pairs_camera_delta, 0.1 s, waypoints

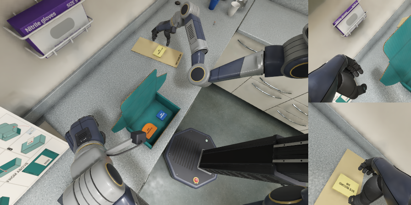R 40 -366 819, -7 40 91, -88 -46 14, 74, tips 15 2 125, 22 91 126, 4 91 125, -12 92 122, -27 92 108. L -177 91 430, -16 26 95, 57 81 -13, 27, tips 15 -26 124, 21 -68 125, 4 -68 125, -13 -69 122, -27 -71 109. Base. Camera 694, 6 -40 -91

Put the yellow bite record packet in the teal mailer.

R: position x=-4 y=+29 z=+61 grip=-13 thumb thumb_x=+1 thumb_y=+12 thumb_z=+0 index index_x=-1 index_y=-6 index_z=+0 middle middle_x=+0 middle_y=-5 middle_z=+0 ring ring_x=+0 ring_y=-2 ring_z=+0 little little_x=+0 little_y=-1 little_z=+0 | L: position x=+0 y=+0 z=+0 grip=+1 thumb thumb_x=+0 thumb_y=+0 thumb_z=+0 index index_x=+0 index_y=+0 index_z=+0 middle middle_x=+0 middle_y=+1 middle_z=-1 ring ring_x=+0 ring_y=+0 ring_z=+0 little little_x=+0 little_y=+0 little_z=+0 | base forward=+0 left=+0 turn_left=+0.0
